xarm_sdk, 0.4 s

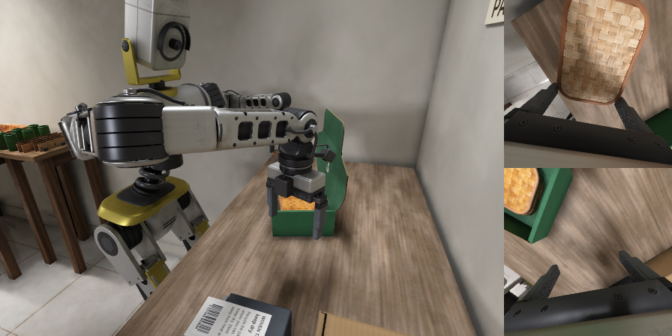R 454 -90 124, 0 0 -100, 93 -36 0, 110. L 229 432 74, 0 -1 -100, 85 -53 1, 105. Base. Camera 607 -590 465, -41 83 -38, 90 43 -3
right.set_servo_cartesian([454.0, -90.2, 124.2, 179.8, 0.1, 68.8])
right.set_gripper_position(850)
left.set_servo_cartesian([229.0, 432.2, 73.9, 179.6, 0.2, 57.7])
left.set_gripper_position(809)
base.move(0.0, 0.0, 0.0)

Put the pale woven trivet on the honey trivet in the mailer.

right.set_servo_cartesian([454.0, -90.2, 124.0, 179.8, 0.1, 68.8])
left.set_servo_cartesian([228.6, 420.9, 85.0, 180.1, 0.0, 29.8])
left.set_gripper_position(732)
